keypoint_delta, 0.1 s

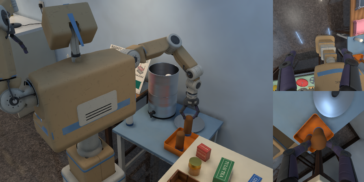R 315 944 1263, 0 100 0, 100 0 9, 37, tips 0 -27 145, 0 27 146. L -605 485 1148, 0 100 0, 76 0 65, 126, tips 0 75 146, 0 -74 147. Base. Camera 1145, 0 51 86, 100 0 0

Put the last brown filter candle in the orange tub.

R500509500515501502486501499t500528489i500461481 L500500500 B500500500
